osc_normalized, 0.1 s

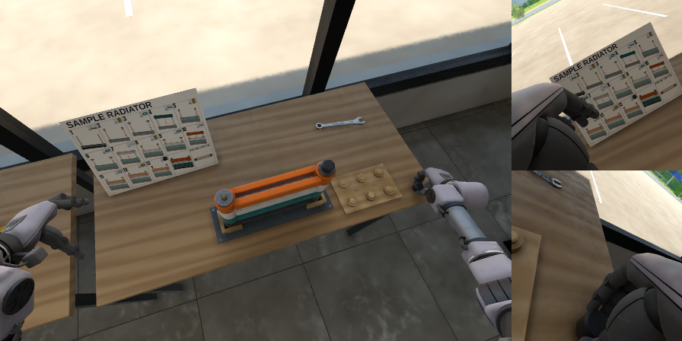R 371 -693 25, 0 0 -100, 87 -50 0, 26, tips 15 26 124, 22 67 125, 5 69 125, -11 40 61, -27 38 56. L 450 311 336, 0 -20 -98, -100 0 0, 96, tips 15 12 123, 26 -105 124, 5 -106 125, -16 -106 122, -40 -102 103. Base. Head -17 64. Camera 219 -18 874, 42 -13 -90, -30 -96 0

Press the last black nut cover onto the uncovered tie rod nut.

[0.010, 0.013, 0.086, 0.000, 0.000, 0.000, 0.76, 0.000, 0.000, 0.000, 0.000, 0.000, 0.000, 0.000, 0.000, 0.000, 0.000, 0.000, 0.000, 0.000, 0.000, 0.000, 0.000, 0.000, 0.000, 0.000, 0.000, 0.000, -1.00, 0.000, 0.000, 0.000, 0.000, 0.000, 0.000, 0.000, 0.000, 0.000, 0.000, 0.000, 0.000, 0.000, 0.000, 0.000, 0.000, 0.000, 0.000, 0.000, 0.000]
